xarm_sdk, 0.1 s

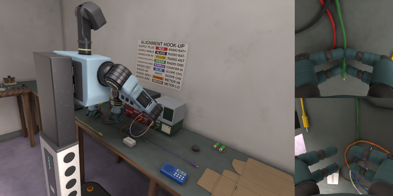R 278 -11 858, 0 -1 -100, 100 9 0, 20, tips 19 -18 109, 19 18 109, -19 18 109, -19 -18 109. L 272 260 785, 1 0 -100, -100 7 -1, 0, tips 19 6 107, 19 -6 107, -19 -11 108, -19 11 107. Base. Camera -402 -761 1403, 76 57 -32, 62 -78 10
right.set_servo_cartesian([277.6, -11.2, 858.4, -179.7, 0.3, 95.2])
right.set_gripper_position(149)
right.move_thumb(18.6, -17.7, 109.1)
right.move_index(18.6, 18.1, 108.9)
right.move_middle(-18.6, 18.1, 109.0)
right.move_ring(-18.6, -17.7, 108.8)
left.set_servo_cartesian([272.3, 259.6, 785.5, -179.5, 0.0, -93.8])
left.set_gripper_position(0)
left.move_thumb(18.6, 5.5, 107.5)
left.move_index(18.6, -6.0, 107.2)
left.move_middle(-18.6, -10.5, 107.6)
left.move_ring(-18.6, 11.0, 107.3)
base.move(0.0, 0.0, 0.0)

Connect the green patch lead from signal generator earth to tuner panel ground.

right.set_servo_cartesian([277.1, -11.4, 858.4, -179.8, 0.4, 95.2])
right.set_gripper_position(148)
right.move_thumb(18.6, -18.2, 109.3)
right.move_index(18.6, 18.0, 108.8)
right.move_middle(-18.6, 17.8, 108.9)
right.move_ring(-18.6, -17.4, 108.7)
left.set_servo_cartesian([271.9, 259.4, 807.4, -179.6, 0.1, -93.8])
left.set_gripper_position(1)
left.move_thumb(18.6, -2.0, 102.3)
left.move_index(18.6, 5.1, 98.4)
left.move_middle(-18.6, 1.4, 99.0)
left.move_ring(-18.6, -2.1, 98.2)
base.move(-0.1, 0.1, 0.0)
